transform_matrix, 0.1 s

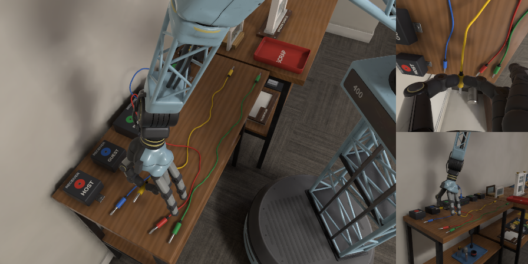R 714 -47 103, 26 18 -95, -80 60 -11, 6, tips 0 -18 158, 30 108 169, 0 12 160, -30 109 169. Base. Camera 641 334 856, -12 -58 -81, -98 21 0
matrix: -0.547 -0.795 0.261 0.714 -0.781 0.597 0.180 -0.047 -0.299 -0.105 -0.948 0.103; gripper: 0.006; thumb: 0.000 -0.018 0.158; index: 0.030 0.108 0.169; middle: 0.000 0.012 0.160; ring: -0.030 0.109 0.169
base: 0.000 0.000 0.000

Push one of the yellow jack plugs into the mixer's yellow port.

matrix: -0.534 -0.776 0.335 0.707 -0.814 0.579 0.044 -0.072 -0.228 -0.249 -0.941 0.135; gripper: 0.000; thumb: 0.000 -0.008 0.153; index: 0.030 0.107 0.170; middle: 0.000 -0.003 0.152; ring: -0.030 0.108 0.170
